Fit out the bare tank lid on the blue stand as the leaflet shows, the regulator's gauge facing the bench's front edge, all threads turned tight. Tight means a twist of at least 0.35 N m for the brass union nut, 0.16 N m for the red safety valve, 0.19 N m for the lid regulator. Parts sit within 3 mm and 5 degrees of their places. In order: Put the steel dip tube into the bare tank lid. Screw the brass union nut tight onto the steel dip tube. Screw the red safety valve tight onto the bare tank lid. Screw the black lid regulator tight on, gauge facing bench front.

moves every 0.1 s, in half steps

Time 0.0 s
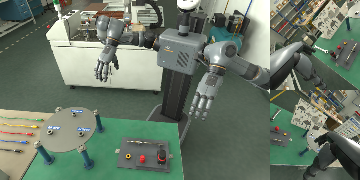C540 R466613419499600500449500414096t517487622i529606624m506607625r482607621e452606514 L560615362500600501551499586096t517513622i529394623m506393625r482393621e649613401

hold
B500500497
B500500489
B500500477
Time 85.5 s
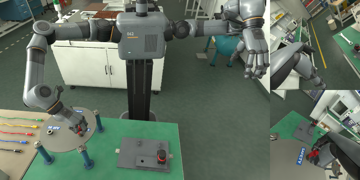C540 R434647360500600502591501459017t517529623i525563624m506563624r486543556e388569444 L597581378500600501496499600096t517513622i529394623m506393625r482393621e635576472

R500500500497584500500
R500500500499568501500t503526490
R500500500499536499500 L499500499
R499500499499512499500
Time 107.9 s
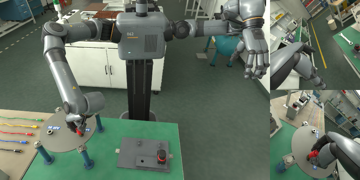C540 R433648359499600501409499542018t515528623i525562625m506563624r487541558e413563416 L597581378500600501496499600096t517513622i529394623m506393625r482393621e635576472

R499500501500602500500
R499500501500602500500
R499500501500600500500t505527490r500501499
R499500501500602500500
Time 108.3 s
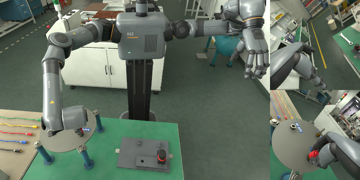C540 R432648359499600501466498594018t515528623i525562625m506563624r486542557e417572412 L597581378500600501496499600096t517513622i529394623m506393625r482393621e635576472

R499500501499602501500e490526505
R499500501497602500500
R499500501499602499500
R500500500499602499500
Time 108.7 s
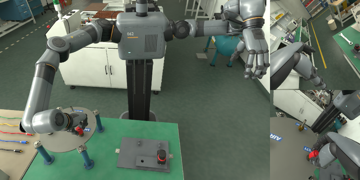C540 R433648360499600502541499591018t516528623i525562625m506563624r486543556e412578414 L597581378500600501496499600096t517513622i529394623m506393625r482393621e635576472

R500500500500602500500
R500500500499604499500
R500500500497604500500
R500500500497602500500t506527490i499484494
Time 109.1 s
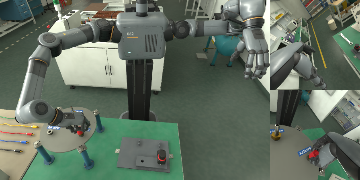C540 R433648360499600502594500535018t516528623i525562625m506563624r486543556e399578426 L597581378500600501496499600096t517513622i529394623m506393625r482393621e635576472

R500500500497602500500e443468579
R499500499497604500500
R500500500499604501500
R497500500499600501500
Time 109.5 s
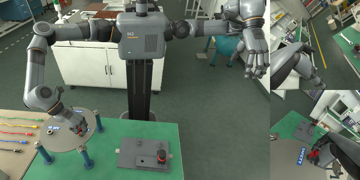C540 R434648360500600503591501458018t517528623i525562625m506563624r486543556e388571442 L597581378500600501496499600096t517513622i529394623m506393625r482393621e635576472

R497500500497596500500 L499500499
R499500501497576500500
R499500501497538500500
R499500501497510500500
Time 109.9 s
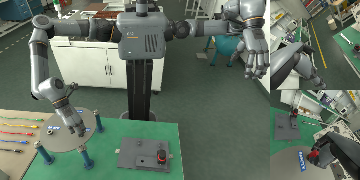C540 R434649360501600502564501423018t517528623i525562625m506563624r486543556e386566450 L597581378500600501496499600096t517513622i529394623m506393625r482393621e635575472

hold
hold
R497500503499496501500t502515496i499491497m500493497
Rt500501500i500499500m500499500
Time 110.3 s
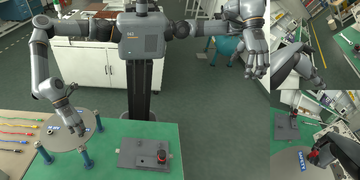C540 R434648360501600501564500423018t517528623i525563625m506564624r486543556e386566451 L597581378500600501496499600096t517513622i529394623m506393625r482393621e635575472

R499500501499494501500t500499500i500501500m500501500
R499500501499486501500t500499500i500501500m500501500
R499502501500456503500t500498499i500501499m500502499
R499502501500422503500t500498500i500502500 L500500500
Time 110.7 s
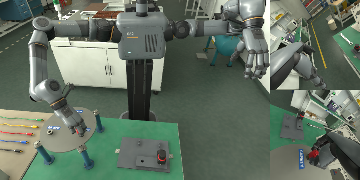C540 R434648360500600501580501441024t517526623i525566625m506566624r486543556e386567449 L597581378500600501496499600096t517513622i529394623m506393625r482393621e635575472

R499502501500402500500t500493500i501509499m500507500r500499503
R499500501500398500500i501511499m500510500r500498506
R500500500500396500500i501508499r500497507
R500500500500394500500i500501500m500502500r500499506
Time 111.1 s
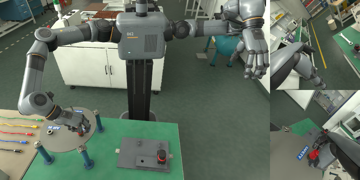C540 R433649360501600501599499514039t517520623i526576624m506576624r487540563e391575436 L597581378500600501496499600096t517513622i529394623m506393625r482393621e635576472

R500500500501394501500t499500500r500500504
R500498497500396503500r500500503e568508424
R500498497500396503500i500499500m500499500
R500498497500394503500r500500501
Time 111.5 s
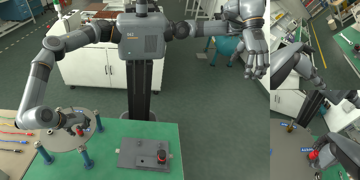C540 R433648360501600501559499581037t516520623i526574625m506574624r487540566e405579420 L597581378500600501496499600096t517513622i529394623m506393625r482393621e635576472

R499500499500394503500
R499500499499394504500
R500498497499394504500e537468477
R500498497500396503500
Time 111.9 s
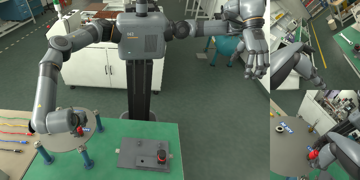C540 R433648359500600501483499599037t516520623i526574625m506574624r487540567e415576412 L597581378500600501496499600096t517513622i529394623m506393625r482393621e635576472

R499498499499394501500
R499500499497394503500
R500498497497396503500
R500498500499396501500
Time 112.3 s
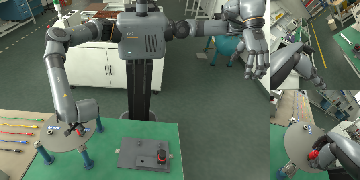C540 R433648359500600501418499557037t516520623i526574625m506574624r487540567e415567413 L597581378500600501496499600096t517513622i529394623m506393625r482393621e635576472

R501498499500394500500e476456526
R501500499500394500500
R501500501500396500500
R501500501500398500500
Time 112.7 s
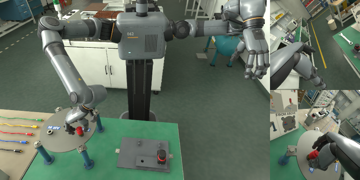C540 R433648359499600501402500480037t516520623i526574625m506574624r487540567e408559421 L597581378500600501496499600096t517513622i529394623m506393625r482393621e635576472

R501498501499398499500
R500498503499396499500
R500500503499396499500
R500500503499400499500
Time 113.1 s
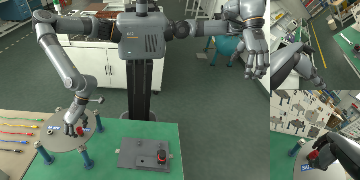C540 R433648359499600501445500416037t516520623i526574625m506574624r487540567e396556436 L597581378500600501496499600096t517513622i529394623m506393625r482393621e635576472

R500498503499432499500
R499498499499474499500 L500500500
hold
R501502499
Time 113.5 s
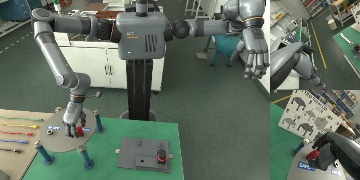C540 R434648359500600500464500407037t516520623i526574625m506574624r487540567e392557442 L597581378500600501496499600096t517513622i529394623m506393625r482393621e635576472

Rt500501500i500498500m500499500
R499500501500500500500t500504500i500495500m500495500
hold
Rt500504500i500495500m500495500
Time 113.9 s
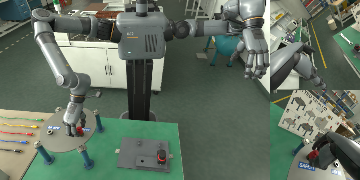C540 R433648359500600500464500407029t516523623i526569625m506569624r487540567e392557442 L597581378500600501496499600096t517513622i529394623m506393625r482393621e635576472

Rt500503500i500495500m500495500
Rt500503500i500495500m500495500
Rt500503500i500495500m500495500
Rt500504500i499495500m500498500
Rt500501500i500498500
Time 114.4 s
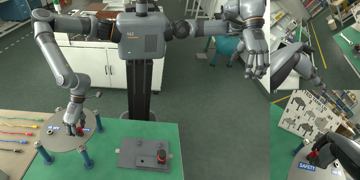C540 R433648359500600500464500407021t517526624i525564625m506565625r487540567e392557442 L597581378500600501496499600096t517513622i529394623m506393625r482393621e635576472

Rt501512497i500494498m500494497r500500498
Rt502520494i499490496m500490496r500500497
Rr500500497
R500498500500504500500i499489497m500490497r500500497
R500500500500536500500r500500497
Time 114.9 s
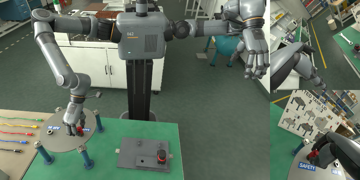C540 R434648359500600500463500407019t517528623i525563624m506563624r487540563e392557442 L597581378500600501496499600096t517513622i529394623m506393625r482393621e635576472

R499500499500578500500r500500497e537494442
R499500499501602501500t502520494i499489496m500490496r500500497
R499500499501606501500t503523492i499488495m500489495r500500497
R499500499500606500500t503526491i499487495m500488494
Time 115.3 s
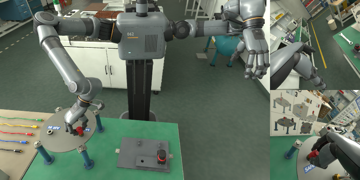C540 R433648359500600500413500451018t516528623i525562624m506563624r487540559e401557428 L597581378500600501496499600096t517513622i529394623m506393625r482393621e635576472

R497500500500608500500t504527490i499486495m500487494r500501498
R499500501501606501500
R500500500501606501500t505527490r500501499
R499500501500606500500
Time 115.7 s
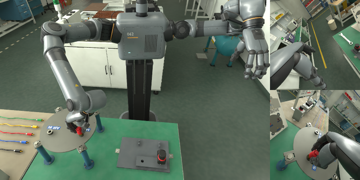C540 R433648359499600501405499531017t515528623i525562624m506563624r487541557e412564416 L597581378500600501496499600096t517513622i529394623m506393625r482393621e635576472

R497500500500604500500r500501499e530534473
R497500500500606500500
R499500501500606500500
R499500501500606500500
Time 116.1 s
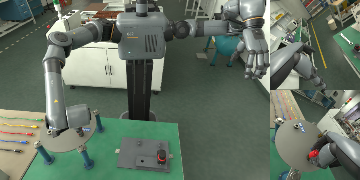C540 R433648359499600501457499590018t516529623i525562624m506563624r487542557e416573412 L597581378500600501496499600096t517513622i529394623m506393625r482393621e635576472

R499500501499604501500
R499500501499604501500
R499500501499606499500
R499500501499606499500
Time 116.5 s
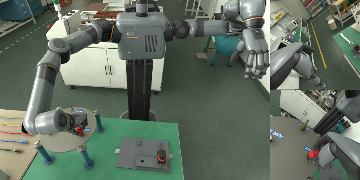C540 R433649359499600501535499594017t516529623i525563624m506563624r487542557e411579415 L597581378500600501496499600096t517513622i529394623m506393625r482393621e635576472

R499500501500604500500
R499500501500588500500e444490549
R499500501499566499500
R499498501497554500500
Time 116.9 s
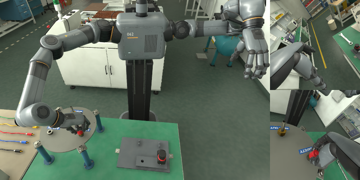C540 R433649360500600502585499553017t516529623i525563624m506563624r487542557e400579424 L597581378500600501496499600096t517513622i529394623m506393625r482393621e635576472

R500498500499552501500
R499500501500552500500
R499498501499552499500
R500498500497552500500t508526491m500486494r500501500
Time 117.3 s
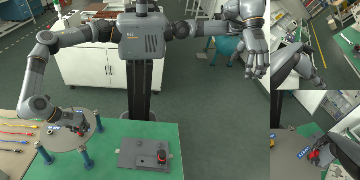C540 R433649360500600502599499516017t513529623i525562624m506564624r487542557e393577433 L597581378500600501496499600096t517513622i529394623m506393625r482393621e635576472

R501498499499552501500
R501498499499552501500
R499500499497554500500
R499498499497554500500t511526491
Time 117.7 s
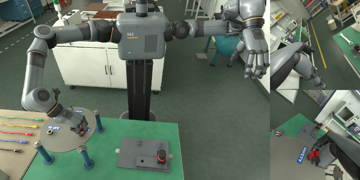C540 R434649360500600502597500476017t512529623i525561624m506564624r486543556e388573441 L597581378500600501496499600096t517513622i529394623m506393625r482393621e635576472

R499498499499554501500
R498498496500554500500t514527490i499489496m500485493
R497498494499552499500
R495498493497536500500
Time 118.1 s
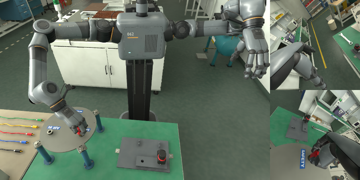C540 R435649361501600502581500442014t518531623i524557623m506565625r486543556e386570448 L597581378500600501496499600096t517513622i529394623m506393625r482393621e635576472

R493498490497516503500t506524491i499493498m500482493
Rt502523492i499492498m500480492
R488498492t497518493i499493497m500480491 L496500496
Rt498516494i500494497m500484493
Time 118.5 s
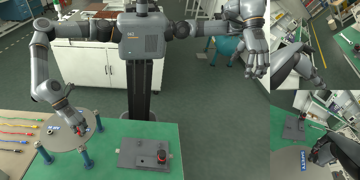C540 R436649361501600502577501436006t524536622i524554623m506564625r486543556e386569449 L597581378500600501496499600096t517513622i529394623m506393625r482393621e635576472

Rt499507498i500498499m500493497
R486500492499500501500t500500499i500501501m500501500
R487500493499498501500t500499500i500502501m500501500
R487500493499496501500t500498500i500502500m500501500
Rt499497500i500502499m500501499
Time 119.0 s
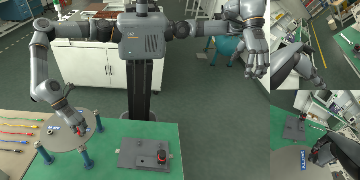C540 R435649361501600502578500438010t526535621i524557624m506567625r486543556e386569449 L597581378500600501496499600096t517513622i529394623m506393625r482393621e635576472

R491500492499498501500t499495500i500505499m500503499
R491494492499500501500t495485501i501515500m500509499r500498504
R494482492499504501500t492480502i502518501m500511499r500499505
R500468497499500501500t492484501i502518500m500506500r500499505 L499500499
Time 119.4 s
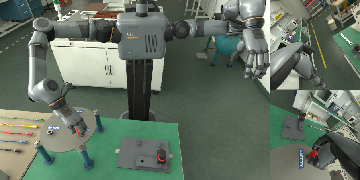C540 R434647360501600502577500436035t521522623i526571624m506575624r487542560e386568450 L596581378500600501496499600096t517513622i529394623m506393625r482393621e635576472

R507452501499494501500t496495501i501507501r500499505
R514448499500482500500i500500501m500498501r500499505
R521458498500468500500m500499500r500499504
R529476492500452500500i500497500e514504461
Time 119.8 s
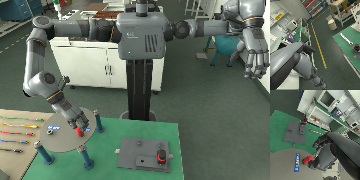C540 R436637360500600501585500448044t517517624i526578625m506576625r487541566e386567449 L597581378500600501496499600096t517513622i529394623m506393625r482393621e635576472

R536494490501442501500
R542502490500436500500
R544504491500434500500
R545504493500434500500
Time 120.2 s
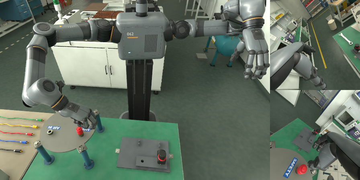C540 R445636357500600501600500492043t517517624i526576625m506576624r487540566e392571436 L597581378500600501496499600096t517513622i529394623m506393625r482393621e635576472

R545502493500434500500
R544502491501434501500
R542502490501434501500
R544504491500434500500
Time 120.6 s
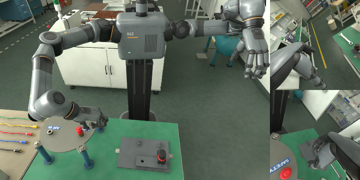C540 R454637356500600501591500542043t517517624i526576625m506576624r487540566e404575421 L597581378500600501496499600096t517513622i529394623m506393625r482393621e635576472

R544504491500434500500
R542504493499434501500
R544504491499434501500
R542508493499434501500
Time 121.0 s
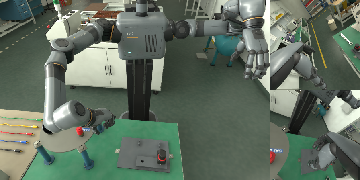C540 R464638354500600501559499581043t517517624i526576625m506576624r487540566e421578409 L597581378500600501496499600096t517513622i529394623m506393625r482393621e635576472

R542510493499434501500
R541512491500434500500
R541516491500432500500
R541516491499434501500
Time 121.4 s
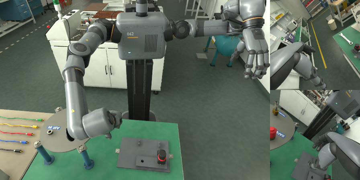C540 R473640352500600501511499599043t517517624i526576625m506576624r487540566e439580403 L597581378500600501496499600096t517513622i529394623m506393625r482393621e635575472

R541516491499434501500
R539516493499434501500
R539516493499434501500
R541514491499432501500
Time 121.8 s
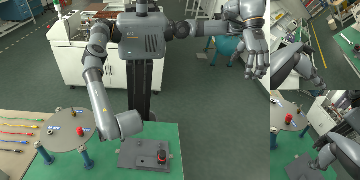C540 R481644350499600501462498592043t517517624i526576625m506576624r487540566e455581402 L597581378500600501496499600096t517513622i529394623m506393625r482393621e635575472

R541516491499432501500
R541516491499434499500
R541516491499434499500
R539514493500434500500
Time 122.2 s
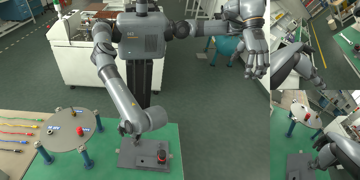C540 R490647348499600501421499561043t517517624i526576625m506576624r487540566e464579402 L597581378500600501496499600096t517513622i529394623m506393625r482393621e635575472

R539514493500434500500
R541514491499434499500e520474502
R541514491499434499500
R539514493500434500500
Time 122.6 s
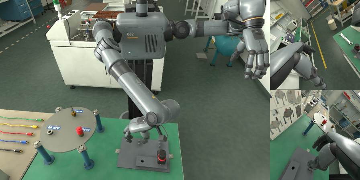C540 R499651346499600501401499515043t517517624i526576625m506576624r487540566e468574403 L597581378500600501496499600096t517513622i529394623m506393625r482393621e635576472

R539516493500434500500
R541516491499434499500
R541514491499434499500
R541514491499434499500
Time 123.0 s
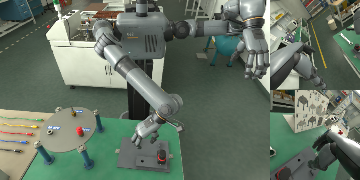C540 R508654345499600501407499464043t517517624i526576625m506576624r487540566e469569404 L597581378500600501496499600096t517513622i529394623m506393625r482393621e635576472

R538514492499434499500
R538514492499434499500
R541514491500434500500
R541516491500434500500
